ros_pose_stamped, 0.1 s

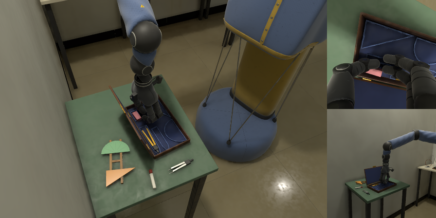R 762 -35 16, -1 0 -100, -1 100 0, 6, tips 0 -15 159, 15 13 160, -15 13 160. Camera 1141 470 844, -43 -45 -78, -75 66 2
pose: {position: {x: 0.7623, y: -0.0347, z: 0.0160}, orientation: {x: 0.006, y: -1.000, z: -0.002, w: 0.003}}
gripper: {position: 0.0061}
thumb: {thumb_x: 0.0000, thumb_y: -0.0153, thumb_z: 0.1589}
index: {index_x: 0.0152, index_y: 0.0132, index_z: 0.1598}
middle: {middle_x: -0.0152, middle_y: 0.0133, middle_z: 0.1602}

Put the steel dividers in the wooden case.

pose: {position: {x: 0.7678, y: -0.0269, z: 0.0159}, orientation: {x: -0.075, y: -0.997, z: -0.003, w: 0.004}}
gripper: {position: 0.0057}
thumb: {thumb_x: 0.0000, thumb_y: -0.0147, thumb_z: 0.1591}
index: {index_x: 0.0152, index_y: 0.0139, index_z: 0.1603}
middle: {middle_x: -0.0152, middle_y: 0.0134, middle_z: 0.1603}
